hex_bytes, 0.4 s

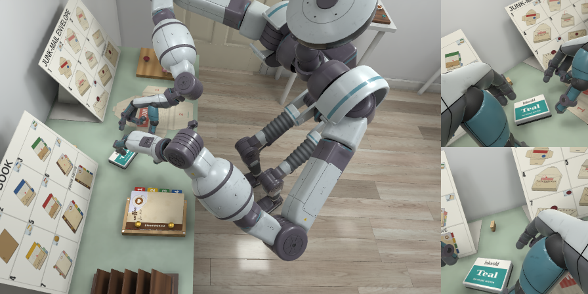R -168 915 686, -28 72 -64, -91 0 41, 57, tips 21 5 154, 21 111 155, 9 54 92. L -128 872 565, -14 97 21, 95 19 -23, 86, tips 22 -5 153, 30 -111 154, 6 -111 154. Base. Camera 1773, 12 81 58, 99 -15 0

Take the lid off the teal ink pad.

8008008008008008008508008008008008008008008008008C254797B62068E989474800800800800800800800800800800800800
